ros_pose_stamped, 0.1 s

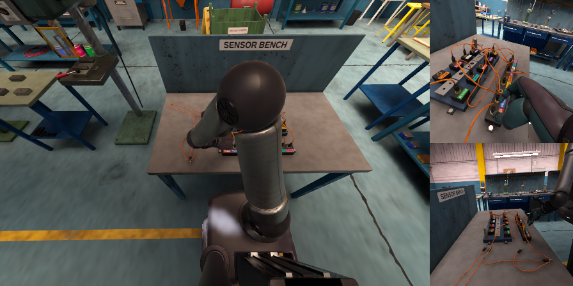R 428 106 143, 46 -2 -89, 1 -100 2, 10, tips 15 29 124, 15 66 125, 6 43 70, -10 40 64, -22 40 58. Base. Head 0 57. Camera 11 155 763, 54 0 -84, 0 -100 0
pose: {position: {x: 0.4276, y: 0.1056, z: 0.1430}, orientation: {x: 0.971, y: 0.005, z: 0.239, w: 0.011}}
gripper: {position: 0.0102}
thumb: {thumb_x: 0.0153, thumb_y: 0.0293, thumb_z: 0.1244}
index: {index_x: 0.0151, index_y: 0.0655, index_z: 0.1254}
middle: {middle_x: 0.0062, middle_y: 0.0434, middle_z: 0.0701}
ring: {ring_x: -0.0097, ring_y: 0.0405, ring_z: 0.0641}
little: {little_x: -0.0217, little_y: 0.0399, little_z: 0.0577}
base: {forward: 0.0000, left: 0.0000, turn_left: 0.000}
head: {pan: 0.000, tilt: 1.000}

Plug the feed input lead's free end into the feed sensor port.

pose: {position: {x: 0.4387, y: 0.1215, z: 0.1664}, orientation: {x: 0.984, y: 0.071, z: 0.162, w: 0.000}}
thumb: {thumb_x: 0.0154, thumb_y: 0.0288, thumb_z: 0.1244}
index: {index_x: 0.0150, index_y: 0.0653, index_z: 0.1253}
middle: {middle_x: 0.0062, middle_y: 0.0433, middle_z: 0.0720}
ring: {ring_x: -0.0098, ring_y: 0.0405, ring_z: 0.0659}
little: {little_x: -0.0216, little_y: 0.0400, little_z: 0.0578}
base: {forward: -0.0001, left: 0.0000, turn_left: 0.000}
